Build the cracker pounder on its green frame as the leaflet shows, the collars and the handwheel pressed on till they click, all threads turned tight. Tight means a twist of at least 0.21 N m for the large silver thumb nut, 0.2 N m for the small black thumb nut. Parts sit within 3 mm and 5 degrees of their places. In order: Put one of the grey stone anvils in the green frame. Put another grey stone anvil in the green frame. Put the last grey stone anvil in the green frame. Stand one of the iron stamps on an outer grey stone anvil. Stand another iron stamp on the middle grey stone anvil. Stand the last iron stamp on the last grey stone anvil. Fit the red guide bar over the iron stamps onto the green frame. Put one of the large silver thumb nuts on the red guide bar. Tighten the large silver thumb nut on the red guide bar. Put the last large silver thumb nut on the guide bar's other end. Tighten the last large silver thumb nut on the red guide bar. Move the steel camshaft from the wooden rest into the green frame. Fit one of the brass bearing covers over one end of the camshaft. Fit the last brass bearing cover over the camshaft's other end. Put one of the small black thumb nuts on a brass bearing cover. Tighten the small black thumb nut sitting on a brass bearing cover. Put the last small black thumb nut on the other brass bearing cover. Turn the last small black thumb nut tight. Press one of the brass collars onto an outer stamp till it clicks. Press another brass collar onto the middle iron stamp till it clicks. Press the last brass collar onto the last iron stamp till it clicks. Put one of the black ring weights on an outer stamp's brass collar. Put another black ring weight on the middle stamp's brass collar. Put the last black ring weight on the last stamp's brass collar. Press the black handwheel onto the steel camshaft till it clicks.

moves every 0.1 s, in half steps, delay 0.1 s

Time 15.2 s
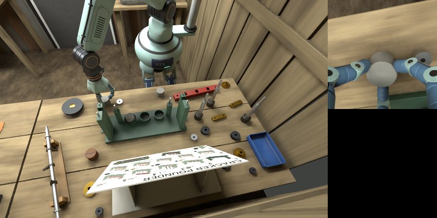C555 R430656374499600500587500451037t500473647i523513646m477514646e470530420

R594440493t500517493i480489490m521486489
R613444486t500520492i478488488m524484487
R624454476t500522490i476486486m527483485
R622470459t500523490i475486486m528483484
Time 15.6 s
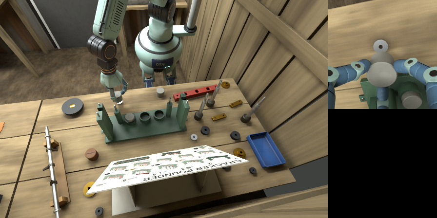C555 R450645372499600500587501451037t500473647i522513646m477514646e481522424

R617486439
R602502422
R589516417
R564524434
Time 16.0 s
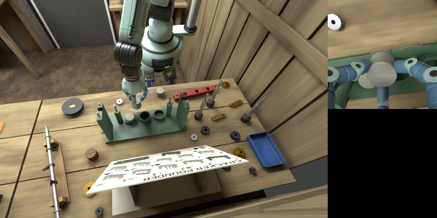C555 R474643358499600500587501451037t500473647i522513646m477514646e492522422

R536526460
R516516483
hold
hold
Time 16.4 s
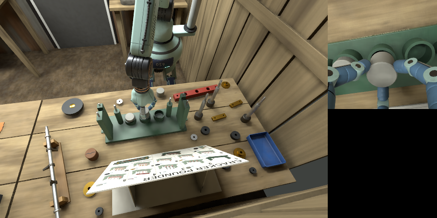C555 R481648350499600500587501451037t500473647i522513646m478514646e495528415

hold
R499500498
R499502498499500503500
R499502498
R502504499
